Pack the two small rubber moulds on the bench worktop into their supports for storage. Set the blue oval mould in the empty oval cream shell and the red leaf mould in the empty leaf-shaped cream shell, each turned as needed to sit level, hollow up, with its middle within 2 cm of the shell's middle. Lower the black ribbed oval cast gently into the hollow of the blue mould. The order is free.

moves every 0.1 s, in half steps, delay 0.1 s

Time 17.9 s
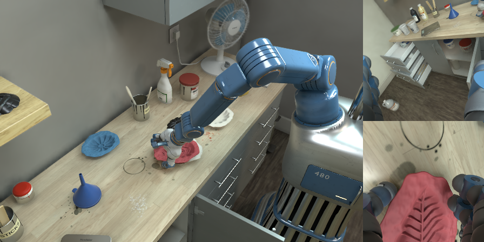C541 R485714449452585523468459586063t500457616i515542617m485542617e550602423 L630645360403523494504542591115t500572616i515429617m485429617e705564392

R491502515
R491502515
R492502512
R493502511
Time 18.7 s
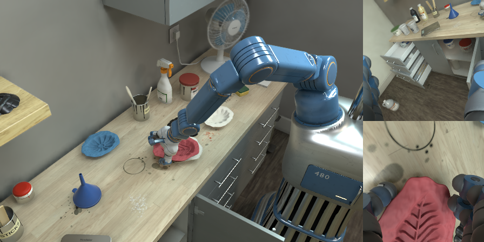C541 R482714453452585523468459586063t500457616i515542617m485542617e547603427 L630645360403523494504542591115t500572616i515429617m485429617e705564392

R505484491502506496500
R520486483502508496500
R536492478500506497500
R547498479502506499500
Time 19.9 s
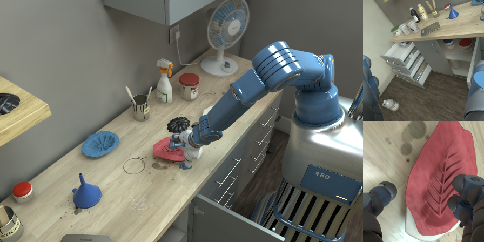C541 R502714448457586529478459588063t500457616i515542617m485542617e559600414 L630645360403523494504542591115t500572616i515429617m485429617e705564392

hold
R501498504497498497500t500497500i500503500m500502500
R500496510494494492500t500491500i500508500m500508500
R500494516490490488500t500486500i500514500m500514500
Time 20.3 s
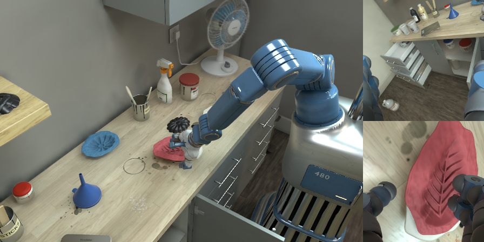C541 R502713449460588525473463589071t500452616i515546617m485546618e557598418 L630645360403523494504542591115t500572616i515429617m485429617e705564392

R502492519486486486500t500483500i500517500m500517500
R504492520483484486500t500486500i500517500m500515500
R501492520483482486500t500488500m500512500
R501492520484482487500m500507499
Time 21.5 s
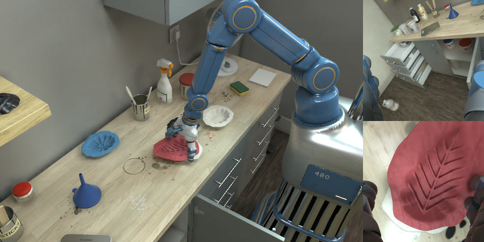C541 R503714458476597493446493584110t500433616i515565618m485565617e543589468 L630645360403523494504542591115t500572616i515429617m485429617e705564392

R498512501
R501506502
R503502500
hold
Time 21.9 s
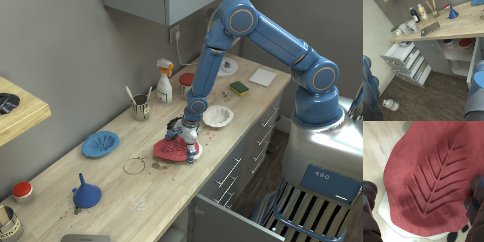C541 R503716458476597493446493584110t500433616i515565618m485565617e542590468 L630645360403523494504542591115t500572616i515429617m485429617e705564392

R500500500
R500500500499500498500t500498500i500503500m500503500
R498502501499500493500
R497502503501500489500
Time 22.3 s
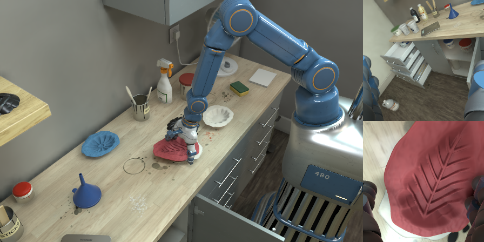C541 R503716458479597492446495584113t500431616i515567618m485567617e542591469 L630645360403523494504542591115t500572616i515429617m485429617e705564392

R497504503501500486500
R498504504500500484500
hold
R498500501500500497500
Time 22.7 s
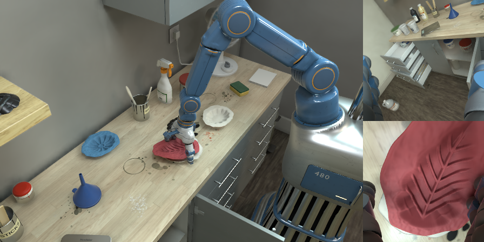C541 R502717459488599493446499584115t500431616i515568618m485568617e541592469 L630645360403523494504542591115t500572616i515429617m485429617e705564392

hold
hold
R500492500t500502500i500498500m500497500
R502486499500502500500t500508500i500492500m500491500
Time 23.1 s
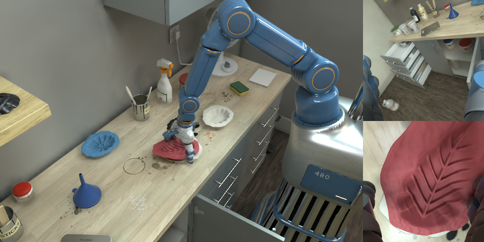C541 R502716458488599493446499584114t500431616i515568618m485567617e541592469 L630645360403523494504542591115t500572616i515429617m485429617e705564392

R500480497503506500500t500511500i500488500m500488500
R499480493508512501500t500511499i500489499m500488500e511484470
R496488483514524501500t500510499i500490499m500488500e511490431
R495496475519534505500t500510499i500489499m500488500
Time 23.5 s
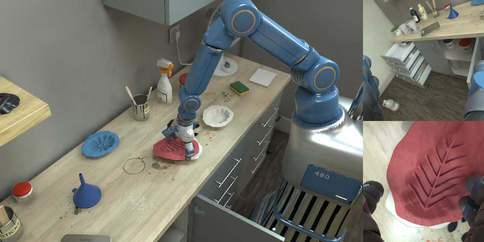C541 R502713457487599500455494589089t500443616i515555617m485554617e543589461 L630645360403523494504542591115t500572616i515429617m485429617e705564392

R494500471522540508500t500511500i500488500m500488500
R493500470525540511500t500512500i500487500m500488500
R493500470524540514500t500512500i500488500m500488500
R494500471523538515500t500512500i500488500m500488500
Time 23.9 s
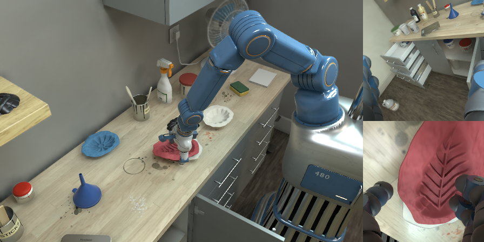C541 R501713450483596521484476596064t500456616i515542617m485541617e549594433 L630645360403523494504542591115t500572616i515429617m485429617e705564392

R494500477519532513500t500512500i500488500m500488500
R497500484513522510500t500507500i500494500m500497500
R499500493508512506500t500506499i500496499m500495499
R499500498503504503500t500502500i500499500m500498500
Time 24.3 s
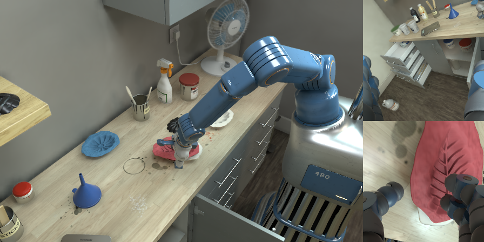C541 R500713446481592535503465594045t500466616i515533617m485533617e555600418 L630645360403523494504542591115t500572616i515429617m485429617e705564392

Rt500502500i500499500
Rt500509497i500493498m500493498
R501500502t500502500i500498500m500498500
Rt500503499i500498500m500497499
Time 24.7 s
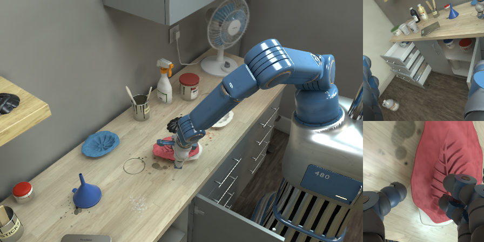C541 R500713446480592535503465594035t500471615i515529616m485528617e555600418 L630645360403523494504542591115t500572616i515429617m485429617e705564392

R500500500500502500500t500499501i500501501m500500501
R495508504500510500500t500501500i500499500m500499500
R489516506500518500500t500506498i500495499m500495499
R494522508502514499500t500500501i500500501m500499500
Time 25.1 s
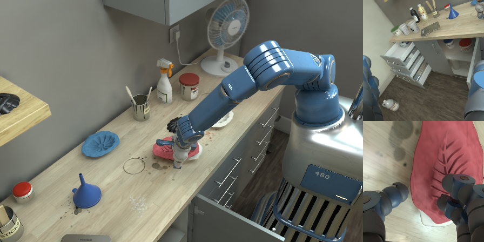C541 R499714447483592536510465593034t500472615i515529617m485528617e554603418 L630645360403523494504542591115t500572616i515429617m485429617e705564392

R499520508t500498501i500499501m500501501
R502516509503500500500
R502510509
R501506507498500501500m500501500
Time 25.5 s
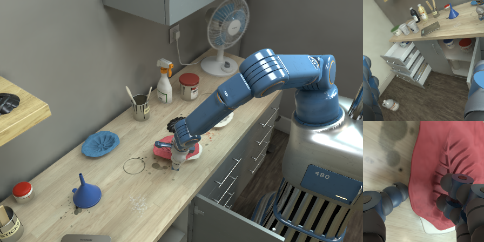C541 R499718449484591538512464592035t500471616i515528618m485528618e553607417 L630645360403523494504542591115t500572616i515429617m485429617e705564392

R501502507494500499500
R501496507490500500500
R501492504488500502500
R501490504487500503500
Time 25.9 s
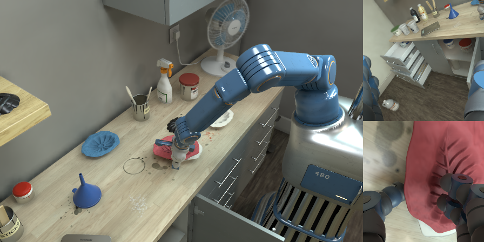C541 R499717450483594531512471595036t500470616i515528618m485528617e551603422 L630645360403523494504542591115t500572616i515429617m485429617e705564392

R501490507486500501500
R502490512487500500500
R502492512490500500500
R501496507
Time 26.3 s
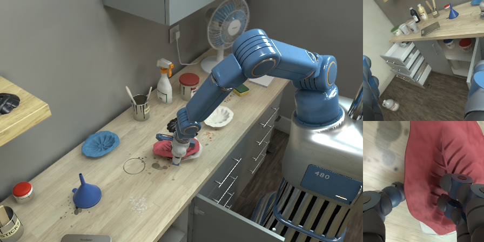C541 R499716452482596523513479597036t500470616i515528618m485528617e548598430 L630645360403523494504542591115t500572616i515429617m485429617e705564392

hold
hold
hold
R501504502486500501500t500503500i500497500m500497500
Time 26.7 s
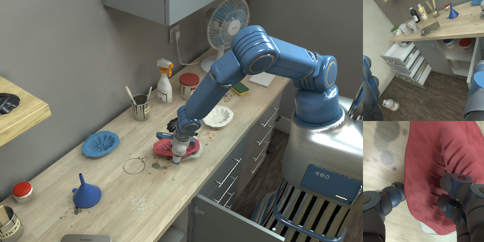C541 R499716452482596523513479597036t500470616i515528618m485528617e548598431 L630645360403523494504542591115t500572616i515429617m485429617e705564392

R503506503474500503500t500508500i500491500m500491500
R498502507483500504500t500506500i500498500m500496500
R499500506t500507497i500494497m500494497
R501500502504500499500t500511493i500491494m500490494
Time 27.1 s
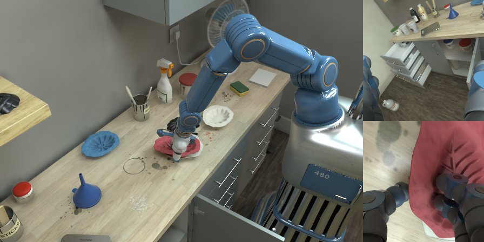C541 R499717453480597512513491599026t500475616i515523617m485524618e544595441 L630645361403523494504542591115t500572616i515429617m485429617e705564392

R503498503510500497500t500512492i500489494m500489494
R500498503514500499500i500491496
R500498503516500500500t500505498i500495498m500494498
R500498500510500500500i500496499m500495498
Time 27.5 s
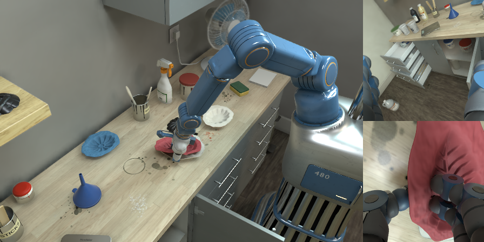C541 R499716454482596521513481597010t500484610i515516614m485518614e547597433 L630645360403523494504542591115t500572616i515429617m485429617e705564392

Rt500501501m500497499
Rt500502500m500496499
Ri500496499
Rt500503499m500496499
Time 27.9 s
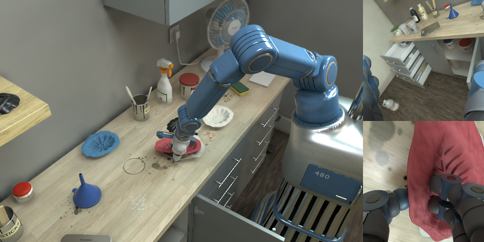C541 R499716454482596523513479597009t500484611i515515614m485517614e547598431 L630645360403523494504542591115t500572616i515429617m485429617e705564392

R500500497500498500500
R502500493500494500500t500502500i500497499
R505500491500490500500
R509500482500484500500i500498499m500497499
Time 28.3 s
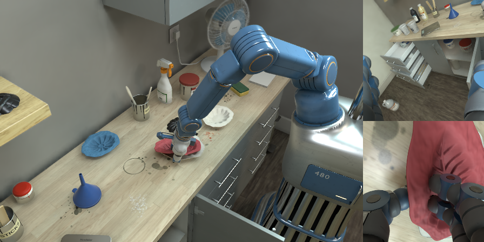C541 R500716452481596522507479597009t500484612i515515614m485516615e548597431 L630645360403523494504542591115t500572616i515429617m485429617e705564392

R511500478503480500500
R511500475503478500500i500498500
R511500475503476500500t500501500
R512500477503476500500m500498499
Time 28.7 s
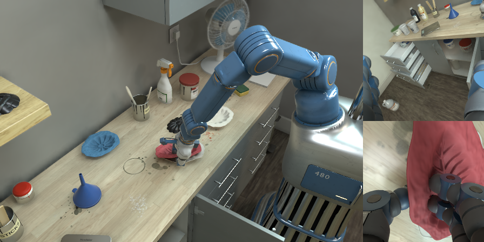C541 R502716446477595521490476597009t500484612i515515615m485516615e550596428 L630645360403523494504542591115t500572616i515429617m485429617e705564392

R511500475503478500500t500502500
R512500474502478499500
R511500475503478500500i500497499
R509498482501482502500t500503499m500497499
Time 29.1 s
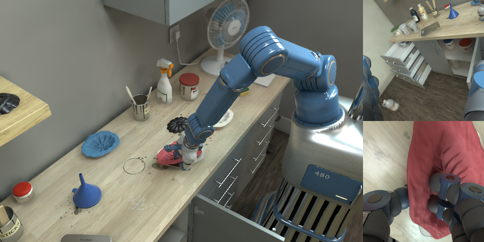C541 R505716441473594519474474593009t500484613i515515615m485516615e553596425 L630645360403523494504542591115t500572616i515429617m485429617e705564392

R507500486500488500500
R505500493500494500500i499496498m500496499
Rt500503499
Rt500504498
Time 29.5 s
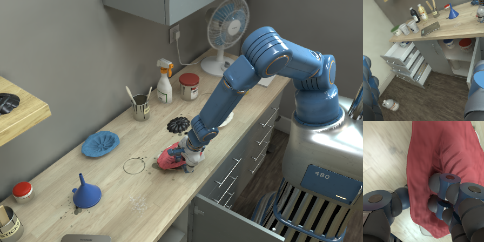C541 R505716440472594518471474592008t500485613i515515615m485516616e554595424 L630645360403523494504542591115t500572616i515429617m485429617e705564392

Ri500495498m500495498
R498498501500500500500t500504498
R498490501506500501500
R498478501513500503500t500504498i499495498
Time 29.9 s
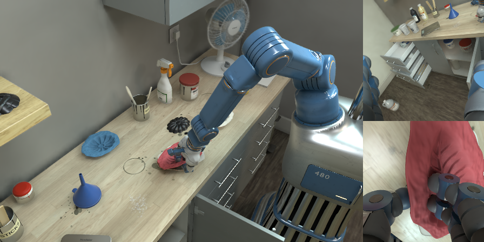C541 R505715440472594521471471591005t500486612i515513615m485515615e555595422 L630645360403523494504542591115t500572616i515429617m485429617e705564392

R501464502521500506500m501495498
R500454503526500510500t500504498
R498450504528502508500i500495497m501495497
R498452507528508508500t500504498
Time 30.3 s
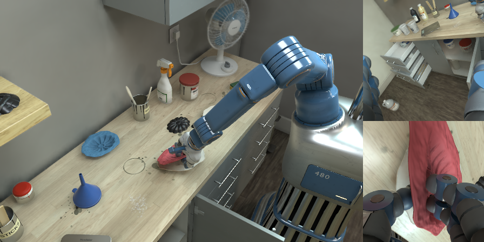C541 R505706441467587536473455585002t500488612i515511614m485513615e568597410 L630645360403523494504542591115t500572616i515429617m485429617e705564392

R496458511525522505500m501495497e541524458
R496464514521536503500i500498499
R494474515518538503500m501495498
R496482511513530503500i500498499
